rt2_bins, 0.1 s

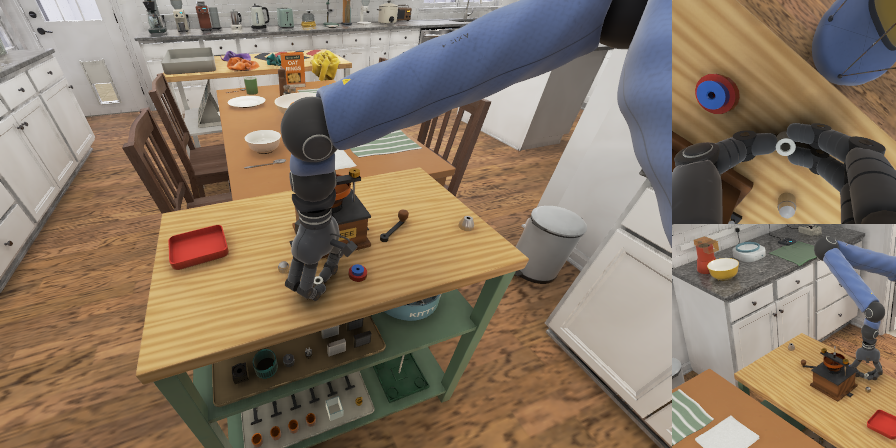R 594 11 4, 0 0 -100, -78 62 0, 10, tips 0 -19 159, 15 12 160, -15 15 161. Base. Head -3 38. Camera 142 -7 526, 79 -3 -62, -4 -100 0

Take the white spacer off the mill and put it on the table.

0 128 128 129 128 128 128 231 128 126 128 128 130 128 128 130 128 128 128 128 128 128
